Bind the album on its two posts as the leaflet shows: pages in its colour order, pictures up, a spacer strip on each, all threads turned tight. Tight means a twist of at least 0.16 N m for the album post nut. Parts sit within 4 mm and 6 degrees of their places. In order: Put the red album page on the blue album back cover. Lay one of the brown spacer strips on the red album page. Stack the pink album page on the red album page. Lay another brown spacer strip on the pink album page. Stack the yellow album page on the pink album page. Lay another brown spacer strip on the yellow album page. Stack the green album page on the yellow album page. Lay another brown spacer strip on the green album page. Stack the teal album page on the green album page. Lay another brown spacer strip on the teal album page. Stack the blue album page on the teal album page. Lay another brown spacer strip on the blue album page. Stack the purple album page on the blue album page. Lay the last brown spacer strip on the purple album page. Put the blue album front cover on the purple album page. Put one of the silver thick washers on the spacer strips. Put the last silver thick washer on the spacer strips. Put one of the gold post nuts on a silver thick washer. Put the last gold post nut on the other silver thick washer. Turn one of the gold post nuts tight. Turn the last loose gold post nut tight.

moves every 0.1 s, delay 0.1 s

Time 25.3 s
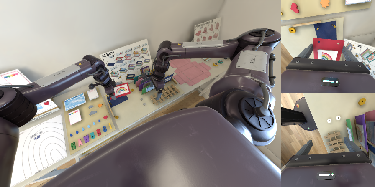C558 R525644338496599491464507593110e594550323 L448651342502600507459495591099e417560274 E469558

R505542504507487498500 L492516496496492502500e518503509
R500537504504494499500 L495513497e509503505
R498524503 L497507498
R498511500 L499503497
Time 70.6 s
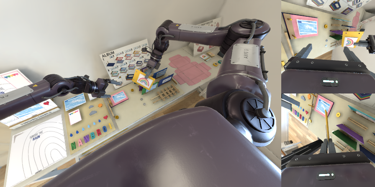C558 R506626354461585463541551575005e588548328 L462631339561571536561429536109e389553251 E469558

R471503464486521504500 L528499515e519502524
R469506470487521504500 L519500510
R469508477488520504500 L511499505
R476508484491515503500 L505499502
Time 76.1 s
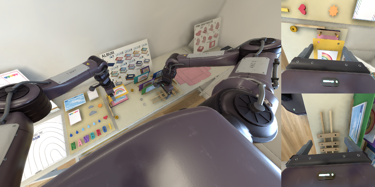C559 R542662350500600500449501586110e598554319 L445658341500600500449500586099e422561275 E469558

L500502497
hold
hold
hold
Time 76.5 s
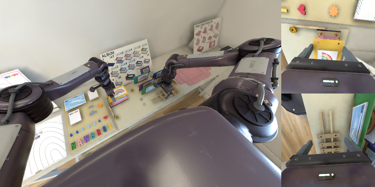C558 R542662350500600500450500586110e598554320 L444658341500600500449500586099e422562276 E469558

hold
hold
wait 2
L500499498
R501498499
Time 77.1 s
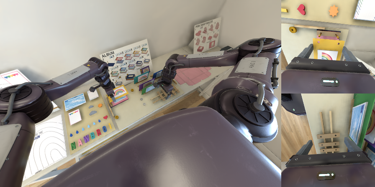C558 R542662350500600500450500586110e598554319 L444658341500600500449500586099e422562276 E469558

L500499497
hold
hold
R499499499
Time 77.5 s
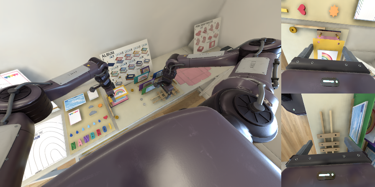C558 R543662350500600500450500586110e598554319 L445658341500600500449500586099e421562276 E469558

hold
hold
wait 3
L497500497
L494500495
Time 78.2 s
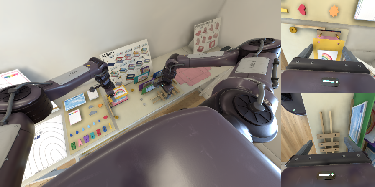C558 R542662350500600500450500586110e598554319 L444658341500600500449500586099e421562276 E469558

L493501494
L493502495
L495503496
L498503497
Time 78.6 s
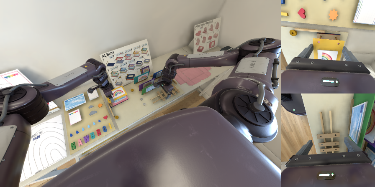C558 R542662350500600500450500586110e598554319 L442660340500600500449500586099e419562275 E469558

hold
hold
hold
R500505499 L500501498500499500500
R500513499500499500500 L500502498
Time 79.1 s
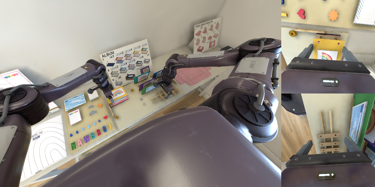C558 R542662350500600500450500586110e598554320 L441660339500600500449500586099e419563275 E469558

R500520499 L500504498
R499524499 L500506498
R499521498 L500513498
R500514498 L500520498
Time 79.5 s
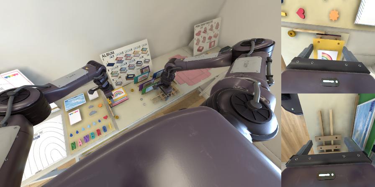C558 R542670351500600500449500586110e595556322 L442662339500600500448500585099e420564275 E469558

R500507499 L499524498
R500501499501500501478 L499523498500500500511
R500499498 L500513498
hold
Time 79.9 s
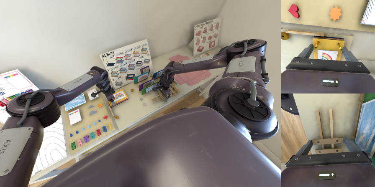C558 R543674351500600500449500586110e594557323 L441673339500600499448501585099e425571275 E469558

hold
hold
hold
R500497499 L500498498
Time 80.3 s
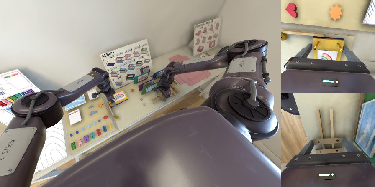C558 R542675350499600500449500586099e594557323 L441673339500600499448501585110e425571275 E469558

R500489499 L500490498
R499478499 L499481497501501499500
R499461499 L496468495503504499500
R495448497 L492459492505509499500
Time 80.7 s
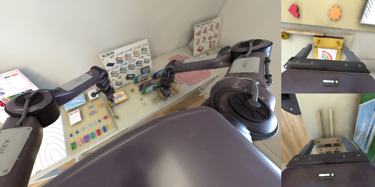C559 R542668350499600500449499586099e597555319 L441668339500600500449500586110e418566273 E469558

R478450493 L487465488509517497500e456473478
R459462490 L483477484512523496500
R444479488 L480483483514525496500
R437493486 L481484483514525496500
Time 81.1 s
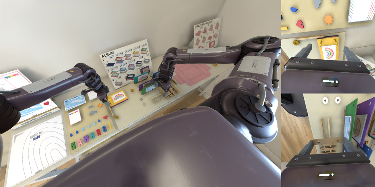C558 R530649348499600501449499586099e591552326 L435655334506599515475487596110e397556261 E469558

R436499486e445499534 L483483483514525496500
R437500485500500500500e442499529 L484483482514525495500
R437499485e440500524 L484482481515526495500
R437498485e438502518 L483483480515526496500
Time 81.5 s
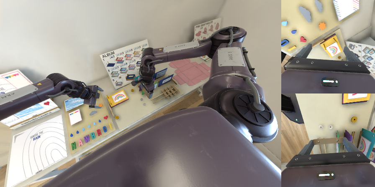C558 R506649343500600500449500586099e574552335 L429649328519594529506469595110e386553246 E469558

R436498485e435502511 L483482481514525496500
R436499485 L483483481514525496500
R436499486 L484482482515526496500
R437499486e434496493 L484482480514526496500
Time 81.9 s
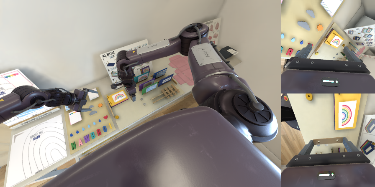C558 R474648336500600500449500586099e539553340 L421640319540583539541446573110e377550222 E469558

R438499485e434492487 L485482481514524496500
R439499488 L487484482513522496500
R446507496 L490488486509517498500
R457515505 L494493492505511499500
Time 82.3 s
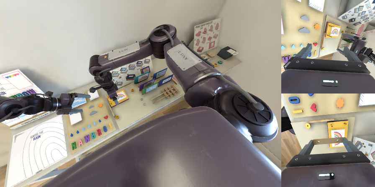C558 R447650331501600500449500586099e513554333 L415633311558573538559431543110e376549214 E469558

R474517511 L499497497502505499500
R489514513
R497509510
R500504505
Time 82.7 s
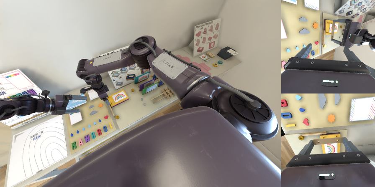C558 R436656334500600500449500586099e505558327 L414632310561571536561429536110e377549214 E469558

R501502502
hold
R502500500
hold
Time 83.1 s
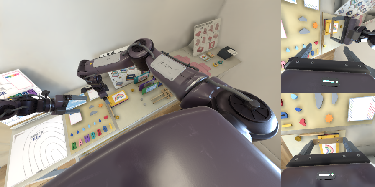C558 R435657336500600500449500586099e504559327 L413632310561571536561429537110e376549214 E469558

hold
hold
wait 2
R502500500 L502499500
R503500500 L503499500
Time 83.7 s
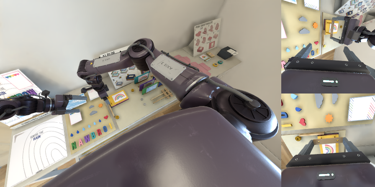C558 R435658336500600500449500586099e504559327 L413632310561571536561429537110e376549214 E469558

L503499500
hold
hold
hold
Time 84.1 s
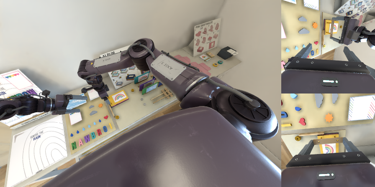C558 R436658336500600500449500586099e504559327 L414632310561571536561429537110e376549214 E469558

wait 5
R505500501500499500500
R508502502
R509503503
R508504502
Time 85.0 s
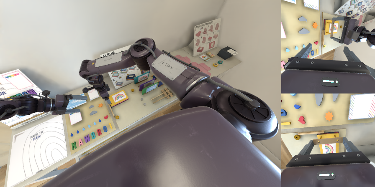C558 R438659337500600500448500585099e506559328 L414632310561571536561429537110e376549214 E469558

R506504501
R503503500
R502502500
R502503499
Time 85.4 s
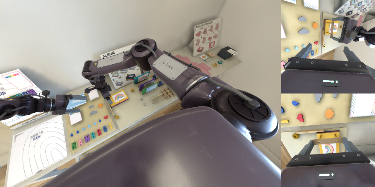C558 R439661338500600500448500585099e506560328 L414632310561571536561429537110e376549214 E469558

R502504499
R502506500
R502513499
R502519499
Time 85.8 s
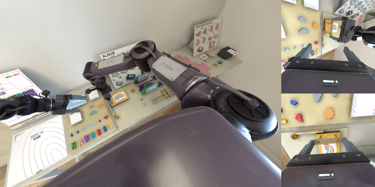C558 R439664337500600500448500585099e505563328 L414632310561571536561429537110e376549214 E469558

R501522500
R501521500500499500511
R501512499
hold
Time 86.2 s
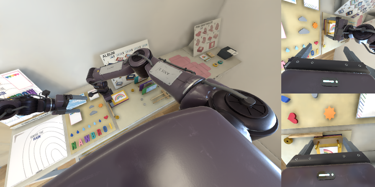C558 R439673338501600500447500585099e503568325 L414632310561571536561429537110e376549214 E469558

hold
hold
hold
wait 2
R502490499
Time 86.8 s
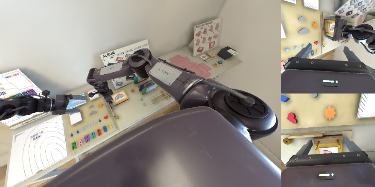C558 R439673338500600500447500585110e503568325 L414632310561571536561429537110e376549214 E469558

R503478500
R506461502e510474510
R512451505
R530459516
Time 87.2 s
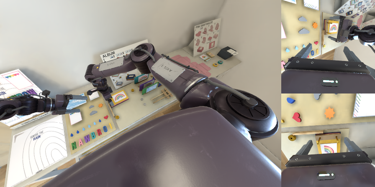C558 R440660338500600500447500585110e509557330 L414632310561571536561429537110e376549214 E469558

R547474526500501500460
R556485531499501500460
R558490532499500500460
R558491532500499500460e548489510
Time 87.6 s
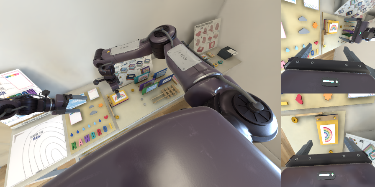C558 R460650350500600500448500585099e531551339 L414632310561571536561429537110e376549214 E469558

R558491530500500500460e547489506
R559492524500500500460e547491502
R562495517501500500466
R564498508502501501500
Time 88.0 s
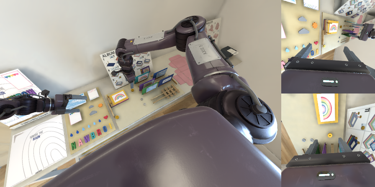C558 R482646361499600500448499585070e548547340 L414631310561571536561429537110e376548213 E469558

R565499502503501501500
R564500499503500501500
R559500498503500501500
R543500498502501501500
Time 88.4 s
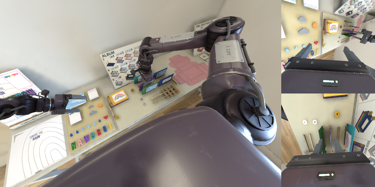C558 R513646364497600505448494585036e580547332 L413631310561571536561429537110e375548213 E469558

R527500498e520500489
R512499499
R503499500
hold
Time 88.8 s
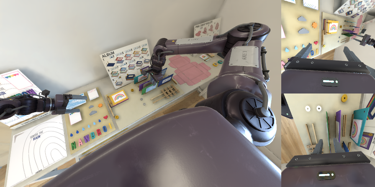C558 R523646364496600506449493586036e586548329 L413632310561571536561430537110e375549214 E469558

hold
hold
hold
hold
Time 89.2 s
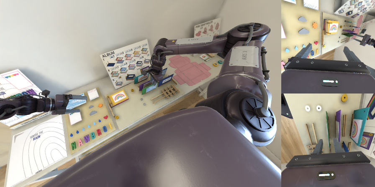C558 R523646364497600506449493586036e586548329 L413632310561571536561430537110e376549214 E469558

R499499499
hold
hold
hold
R500511499
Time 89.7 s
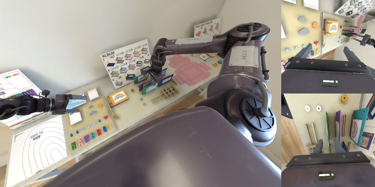C558 R523646364497600506449493586036e586548329 L413632310561571536561429537110e376549214 E469558

R499522500
R500526501
R500523501500500500464
R500514500
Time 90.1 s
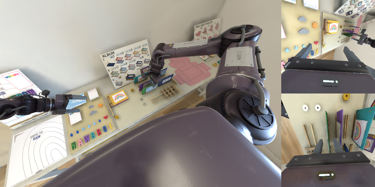C558 R522656364497600506449494586036e583551331 L413632310561571536561430537110e376549214 E469558

hold
R500499498
hold
hold
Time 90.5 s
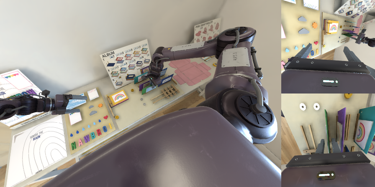C558 R522658364497600506449494586010e583551332 L413632310561571536561430537110e376549214 E469558

hold
hold
R500497499 L501500500
R501489499 L505500501
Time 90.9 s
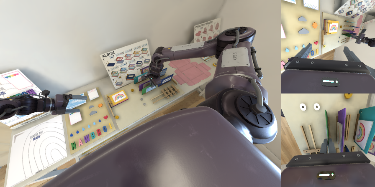C558 R522658364497600505449494586005e583551332 L414632310561571536561430537110e376549214 E469558

R501477498 L510499504
R501459497e509485494 L518499509
R502445495499500500500 L526499513
R500442493497505500500 L533499517e504501524
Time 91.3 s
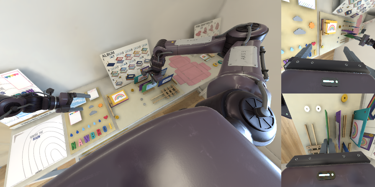C558 R523641363496600506449493586005e588546328 L421632314561571535561429537110e376549218 E469558

R496450490493510501500 L538499521e505500529
R489471486488519503500 L540500522
R483491483483526504500 L540499523501500500500
R481500482481529505500 L539500522
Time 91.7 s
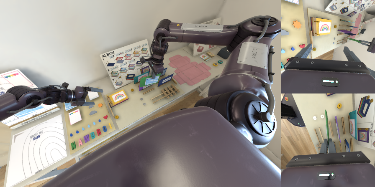C558 R518627358492599490474507596005e586543329 L438631325561571536561429536110e379550231 E469558

R480501482482530505500 L539499521
R480500481482530505500 L539498521
R479499481482530505500e500507501 L540498521
R480499482481530505500e504507499 L539499521
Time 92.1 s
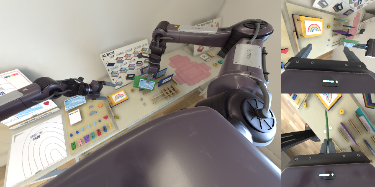C558 R509628350476592471517534592005e586547329 L455632335561571536561429536110e385553244 E469558

R479500483482529506500 L538499521
R477500484482529506500 L534500518
R475500483482529505500 L529499515
R471503482484527505500 L519498510
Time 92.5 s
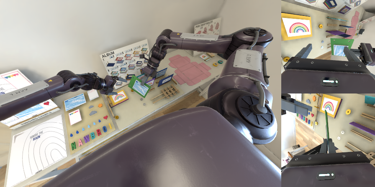C558 R499629343454580462549559564005e590552326 L470632344561571536561429536110e393556256 E469558

R469505482486524504500 L511499505
R475504485490518503500 L504499501
R483503489494511503500
R491502494497505502500
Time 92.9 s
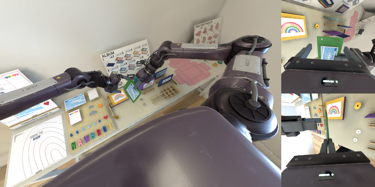C558 R489631337440571464561570538005e593556324 L473632346561571536561429536110e395556258 E469558

R497500498
hold
hold
hold
hold
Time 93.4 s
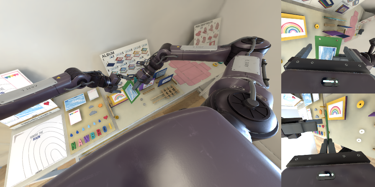C558 R488631337439571464561571536005e593556324 L473632346561571536561429536110e395556258 E469558

L499499498
R499500498 L498499498
L498499498
hold
hold
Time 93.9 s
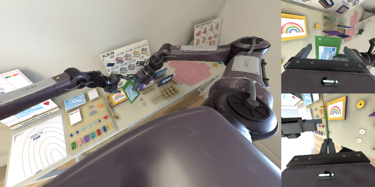C558 R488631337439571464561571537005e592556324 L473632345561571536561429536110e395556258 E469558

L504505501
L508510504501500499500e508507507
Re498498502 L509511505e510508509
L508509504501500499478e509507509
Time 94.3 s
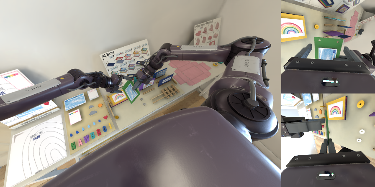C558 R488631337439571464561571536005e593556324 L475634347561570536560429536110e396557259 E469558

L505504502
hold
hold
hold
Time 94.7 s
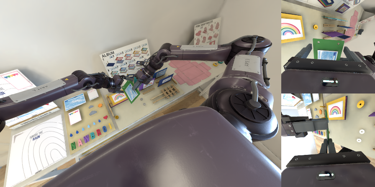C558 R488631337439571464561571537005e592555325 L477636348562569537560428535099e398559261 E469558

hold
R500499499500500500527
hold
hold
hold
